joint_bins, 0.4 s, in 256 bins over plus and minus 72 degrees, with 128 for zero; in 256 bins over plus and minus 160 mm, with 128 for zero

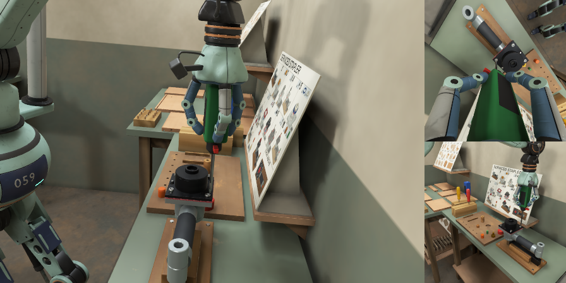R joints 5 33 66 1 73 -128, 587 -49 272, 0 0 -100, -54 84 0, 37, tips 0 -22 145, 22 16 145, -29 9 146. Torso joints 279. Base. Camera 747 -571 466, -28 89 -37, 94 33 8

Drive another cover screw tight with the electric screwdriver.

127 125 124 128 135 137 40 128 128 128 129 126 129 129 130 128 128 128 128 128
